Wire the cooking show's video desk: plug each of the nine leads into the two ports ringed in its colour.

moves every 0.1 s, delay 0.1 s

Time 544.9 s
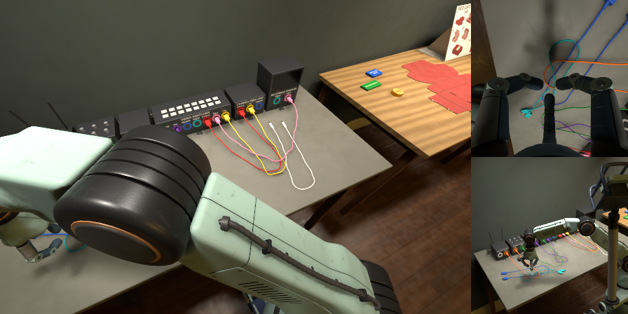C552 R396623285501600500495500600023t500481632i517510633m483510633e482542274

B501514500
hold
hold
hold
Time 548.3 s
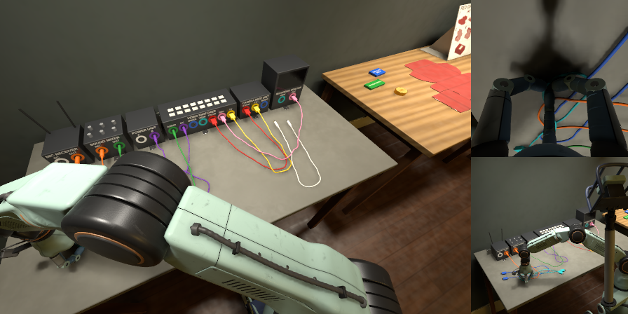C552 R393649285500600500502500600010t500487633i511506633m487507634e473553274

Rt500505500i495498500
Rt500505500i495498500m500500499
R500499500t500505500i495497500
R501495501t500502498i498499498m502499499
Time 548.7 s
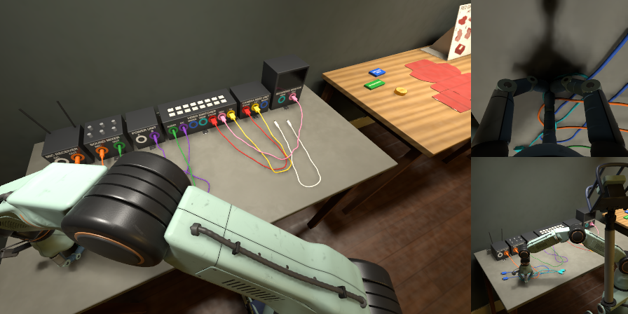C552 R393649285500600500502500600006t500490634i507505634m488507633e473554274

R502488503t500504496i495496495m505497497
R505478510t500506495i492494493m508495496
R510468518t500508495i490494493m509495495
R514458525
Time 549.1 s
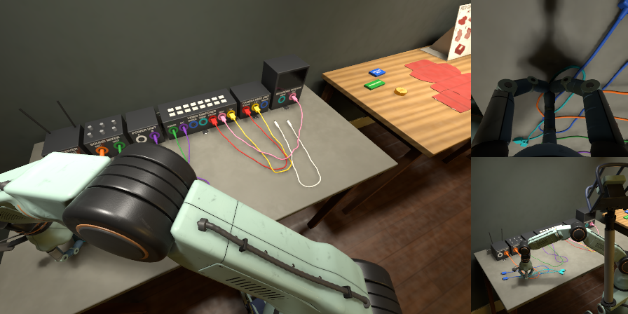C552 R394642288500600499502501600003t500491633i507505634m491506632e475551275

R517449528
R518444526
R518442521
R517443517
